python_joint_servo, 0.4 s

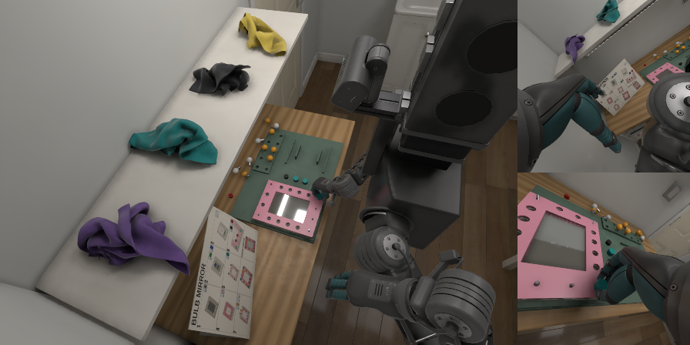R joints -6 31 -65 130 -30 -102 90, 250 -97 56, 0 0 -100, 89 -46 -1, 17, tips 15 30 124, 24 63 126, 6 62 125, -10 42 56. L joints 112 134 -24 138 142 -114 23, 72 374 574, 0 0 -100, -100 0 0, 96, tips 15 12 123, 21 -106 124, 4 -106 125, -13 -107 122. Torso joints 661. Base. Camera 159 537 1250, 28 -47 -84, -93 -36 -11
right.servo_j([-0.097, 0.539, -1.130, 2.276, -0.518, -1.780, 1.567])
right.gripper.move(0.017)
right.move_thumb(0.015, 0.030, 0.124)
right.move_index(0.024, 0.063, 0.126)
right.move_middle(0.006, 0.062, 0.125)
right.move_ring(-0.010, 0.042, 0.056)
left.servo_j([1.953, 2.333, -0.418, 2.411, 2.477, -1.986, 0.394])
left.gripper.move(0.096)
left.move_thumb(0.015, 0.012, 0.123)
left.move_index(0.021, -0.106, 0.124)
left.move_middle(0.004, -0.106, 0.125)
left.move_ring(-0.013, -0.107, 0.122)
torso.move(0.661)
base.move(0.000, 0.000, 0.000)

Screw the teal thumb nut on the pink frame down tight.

right.servo_j([-0.078, 0.595, -1.150, 2.303, -0.488, -1.704, 1.501])
right.gripper.move(0.020)
right.move_thumb(0.015, 0.028, 0.124)
right.move_index(0.024, 0.065, 0.126)
right.move_middle(0.006, 0.064, 0.125)
right.move_ring(-0.010, 0.042, 0.057)
